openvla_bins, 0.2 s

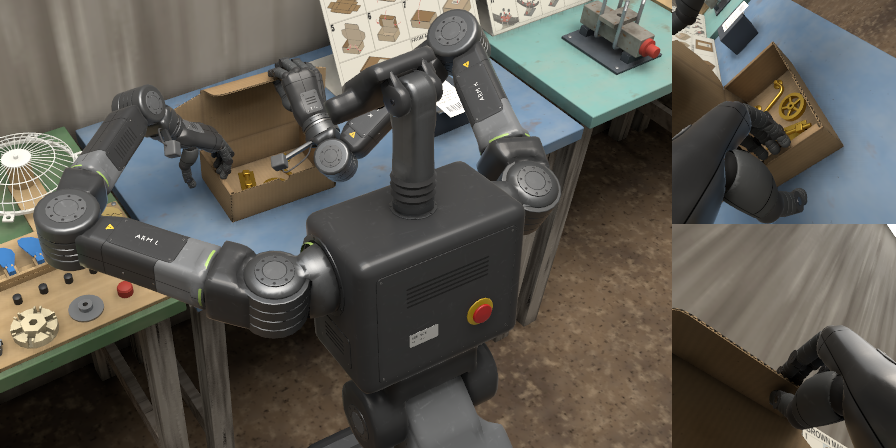R -116 -283 1689, -48 -44 76, -9 -84 -54, 0, tips 15 40 123, 21 52 125, 5 52 124, -12 52 122, -28 54 109. L -248 -91 1694, -2 70 71, -87 33 -36, 47, tips 15 -16 124, 21 -78 125, 4 -78 125, -12 -79 122, -27 -81 109. Base. Camera 1211, 3 -72 -69

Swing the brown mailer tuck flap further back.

129 133 131 149 121 137 1 128 128 128 128 128 128 128 128 128 128 128 128 128 128 128 128 128 128 128 128 128 135 128 128 128 128 128 128 128 128 128 128 128 128 128 128 128 128 128 128
